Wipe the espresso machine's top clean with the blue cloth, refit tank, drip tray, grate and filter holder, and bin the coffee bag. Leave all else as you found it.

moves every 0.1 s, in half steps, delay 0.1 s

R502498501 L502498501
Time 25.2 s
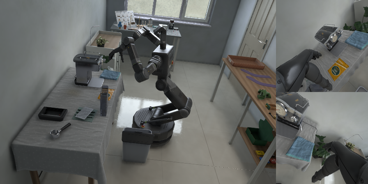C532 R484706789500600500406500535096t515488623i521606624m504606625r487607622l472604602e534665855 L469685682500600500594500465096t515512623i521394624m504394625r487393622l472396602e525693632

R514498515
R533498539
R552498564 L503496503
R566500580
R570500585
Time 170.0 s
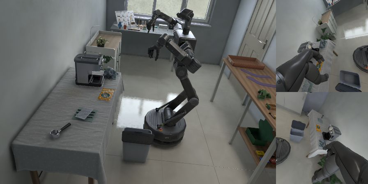C532 R556664854499600500442500419070t515487623i515602625m506543575r490540566l479539559e636646893 L554664658500600500556500417045t515483624i524424625m506423626r490460566l479461560e627655618

B447501505
B451501505
B456501504
B461502503
B468501503
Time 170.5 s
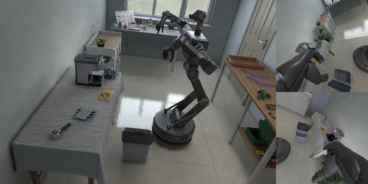C532 R580664852499600500443500418070t515487623i515602625m506543575r490540566l479539559e659646892 L581664656500600500558500418045t515483624i524424625m506423626r490460566l479461560e655655617

B476501502
B485500501
hold
B499502501
B501506501
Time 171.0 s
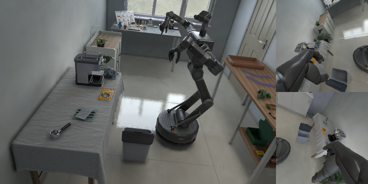C532 R587664851499600500443500418070t515487623i515602625m506543575r490540566l479539559e665646892 L589664656500600500558500419045t515483624i524424625m506423626r490460566l479461560e663655617

B502510501
B502514501
B502519502
Ri500504499 B502524502
B503528503
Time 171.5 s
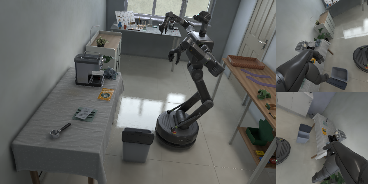C532 R586664842499600500444500417071t515487623i515603625m506543575r490540566l479539559e664646883 L589664647500600500559500419045t515483624i524424625m506423626r490460566l479461560e663655608

B504531503
B504535503
B505539503
B505544504
B505546505
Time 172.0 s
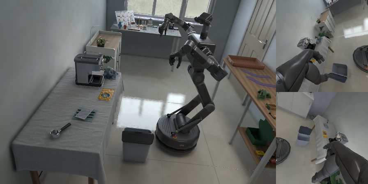C532 R582664821500600500445500417072t515487623i515606624m506543575r490540566l479539559e660646863 L588664626500600500560500420045t515483624i524424625m506423626r490460566l479461560e663655588

B506550505
B507553505
B507555505
B506557506
B507560506
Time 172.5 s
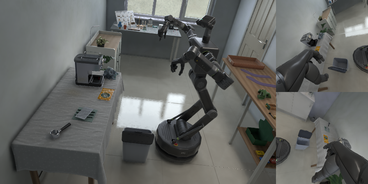C532 R577664790500600500447500416072t515487623i515606624m506543575r490540566l479539559e655646833 L587664594500600500561500421045t515483624i524424625m506423626r490460566l479461560e663655559

B507562506
B507564506
B508565506
B508567506
B508566506
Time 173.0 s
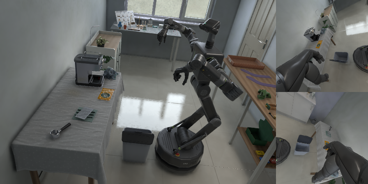C532 R573664752499600500448500414072t515487623i515606624m506543575r490540566l479539559e650646798 L587664557500600500563500422045t515483624i524424625m506423626r490460566l479461560e664655523

R497500501 B508567507
B508567507
B507567507
B508567506
B508566506
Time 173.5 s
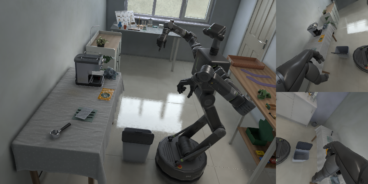C532 R569664713499600500451500413072t515487623i515606624m506543575r490540566l479539559e645646760 L589664518500600500565500424045t515483624i524424625m506423626r490460566l479461560e666655486

B508564506
B507563506
B507562506
B507559506
B507558506
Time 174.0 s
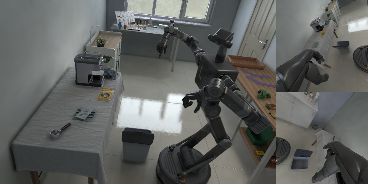C532 R567664676499600500453500412072t515487623i515606624m506543575r490540566l479539559e641646725 L591664481500600500567500426045t515483624i524424625m506423626r490460566l479461560e669655452

B506556505
B506552505
B506550505
B506547505
B505543504
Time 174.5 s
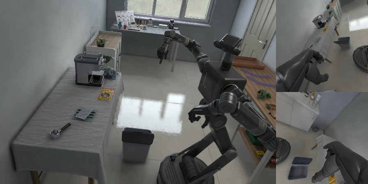C532 R565664645499600500454500411072t515487623i515606624m506543575r490540566l479539559e638646696 L593664451500600500568500427045t515483624i524424625m506423626r490460566l479461560e671655423

B505540504
B504536503
B504531503
B503527503
B503524502
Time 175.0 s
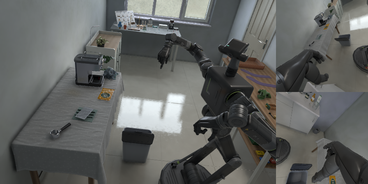C532 R565664625499600500456500410072t515487623i515606624m506543575r490540566l479539559e637646677 L595664431500600500569500428045t515483624i524424625m506423626r490460566l479461560e674655404

B502519501
B502515501
B501510501
B501506501
hold
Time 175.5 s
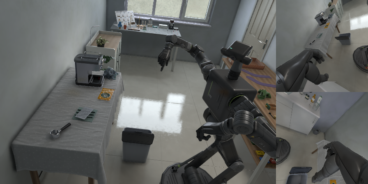C532 R565664617499600500456500410072t515487623i515606624m506543575r490540566l479539559e637646669 L595664424500600500569500428045t515483624i524424625m506423626r490460566l479461560e674655397

hold
hold
hold
hold
hold
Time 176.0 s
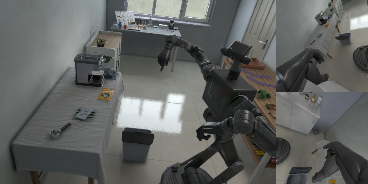C532 R565664618499600500456500410072t515487623i515606624m506543575r490540566l479539559e637646669 L595664424500600500569500428045t515483624i524424625m506423626r490460566l479461560e674655397

B501500500
B506499500
B514497501
B522496501
B529495502
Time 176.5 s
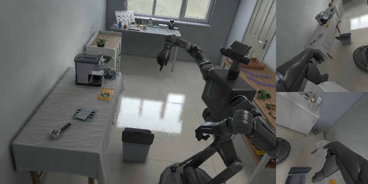C532 R560664617499600500456500410072t515487623i515606624m506543575r490540566l479539559e630646669 L591664424500600500570500428045t515483624i524424625m506423626r490460566l479461560e669655397

B536493502
B543491502
B550490502
B555490503
B558489504
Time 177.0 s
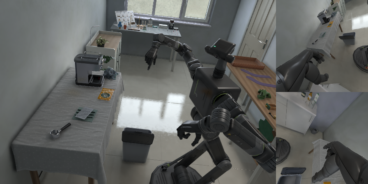C532 R533664617499600500457500410072t515487623i515606624m506543575r490540566l479539559e604646670 L566664424500600500570500429045t515483624i524424625m506423626r490460566l479461560e645655398

B562488504
B565488504
B567488503
B567487503
B568487504
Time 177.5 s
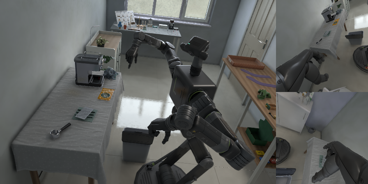C532 R496664616499600500458500409072t515487623i515606624m506543575r490540566l479539559e566646670 L531664424500600500571500430045t515483624i524424625m506423626r490460566l479461560e611655399

B566488504
B564488503
B561488503
B556490503
B552491503
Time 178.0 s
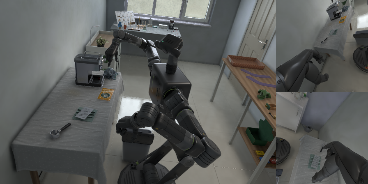C532 R459664615500600500459500409072t515487623i515606624m506543575r490540566l479539559e530646670 L497664423500600500572500431045t515483624i524424625m506423626r490460566l479461560e578655399

B547491503
B540492503
B534493502
B526495501
B518497501
